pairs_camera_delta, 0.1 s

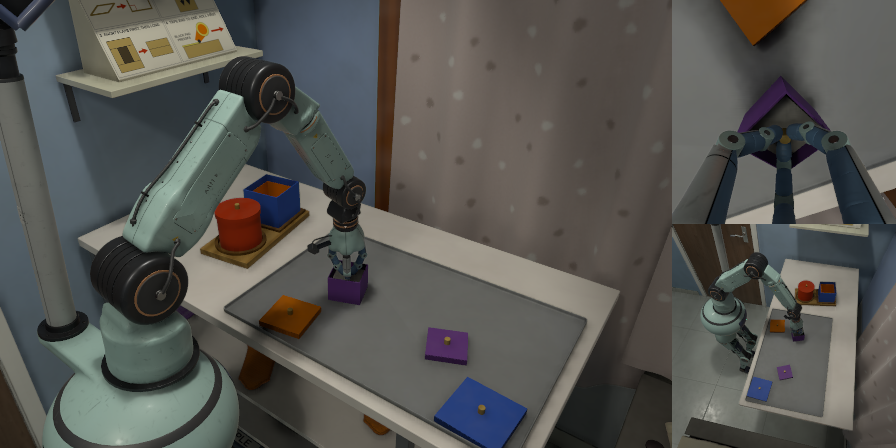R 30 120 1352, 4 79 61, 3 -61 79, 8, tips 0 -10 145, 11 6 146, -11 6 146. Base. Camera 862, -2 -86 -51

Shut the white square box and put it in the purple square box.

position x=+0 y=+0 z=+0 grip=-8 thumb thumb_x=+0 thumb_y=+5 thumb_z=-2 index index_x=-8 index_y=-3 index_z=-4 middle middle_x=+9 middle_y=-4 middle_z=-5 | base forward=+0 left=+0 turn_left=+0.0
